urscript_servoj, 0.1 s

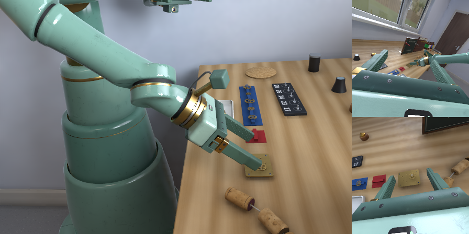R joints -17 12 5 69 58 -2 138, 323 -382 54, 76 -12 -64, -15 -99 1, 81. L joints -22 2 -10 94 120 -67 93, 275 7 264, 41 -91 1, -90 -40 15, 110. Torso joints 511. Camera 178 -866 401, 3 88 -48, 99 -9 -10
servoj([-0.2988, 0.2118, 0.0798, 1.2046, 1.0123, -0.0435, 2.4086]) # right
rq_move(68) # right
servoj([-0.3777, 0.0362, -0.1792, 1.6353, 2.0979, -1.1741, 1.6241]) # left
rq_move(0) # left
set_torso([0.511])

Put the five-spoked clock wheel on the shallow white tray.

servoj([-0.2272, 0.2933, -0.0754, 1.0792, 1.0509, 0.0789, 2.4394]) # right
rq_move(131) # right
